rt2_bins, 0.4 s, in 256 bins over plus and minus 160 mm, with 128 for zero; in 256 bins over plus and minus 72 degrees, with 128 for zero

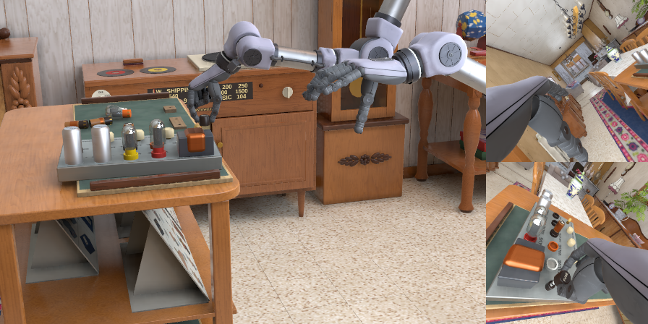R 605 -257 118, 1 -1 -100, 90 -44 1, 11, tips 15 28 124, 22 64 125, 5 45 62, -12 43 56, -28 40 51. L 455 282 250, 59 4 -80, -80 5 -59, 96, tips 15 12 123, 26 -105 124, 5 -106 125, -16 -106 122, -40 -102 103. Base. Camera 902 1504 573, -21 -93 -31, -97 23 -2

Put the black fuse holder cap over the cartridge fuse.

0 129 129 120 128 128 128 255 128 128 128 128 128 128 128 128 128 128 128 128 128 128 128 128 128 128 128 128 128 0 128 128 128 128 128 128 128 128 128 128 128 128 128 128 128 128 128 128
